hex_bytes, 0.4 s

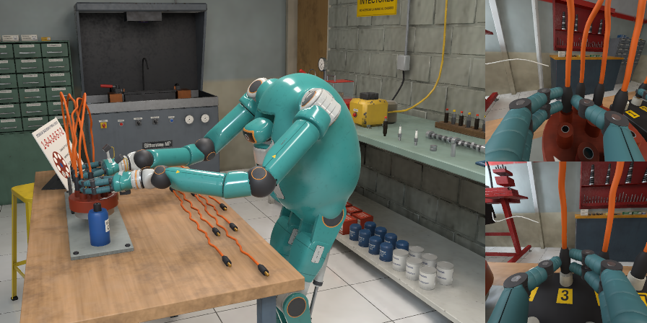R -577 469 1692, -90 11 -42, -42 -3 91, 9, tips 0 -15 144, 12 12 146, -12 11 146. L -482 441 1476, -100 9 0, 0 2 100, 10, tips 0 15 144, 12 -12 146, -12 -11 145. Base. Camera 595, 0 25 97, 100 1 0

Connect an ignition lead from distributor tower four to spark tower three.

78A7F681A800800800FFF8008008008008008008008008007847FC817800800800FFF8007EF7F2800800800800800800800800800
